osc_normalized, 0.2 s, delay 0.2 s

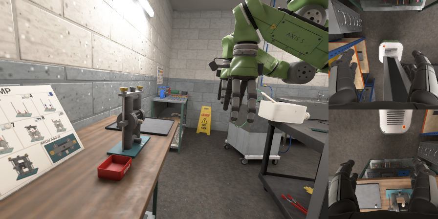R 340 -175 240, 1 0 -100, 0 100 0, 126, tips 18 -74 147, 18 74 147, -18 74 147, -18 -74 147. L 352 151 239, 1 0 -100, 0 -100 0, 126, tips 18 74 147, 18 -74 147, -18 -74 147, -18 74 147. Base. Camera 458 649 318, 20 -96 -18, -98 -21 6

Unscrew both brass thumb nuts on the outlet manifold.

[0.012, -0.003, -0.004, 0.000, 0.000, 0.000, -1.00, 0.000, 0.000, 0.000, 0.000, 0.000, 0.000, 0.000, 0.000, 0.000, 0.000, 0.000, 0.000, 0.012, -0.004, -0.003, 0.000, 0.000, 0.000, -1.00, 0.000, 0.000, 0.000, 0.000, 0.000, 0.000, 0.000, 0.000, 0.000, 0.000, 0.000, 0.000, 0.298, -0.044, 0.030]
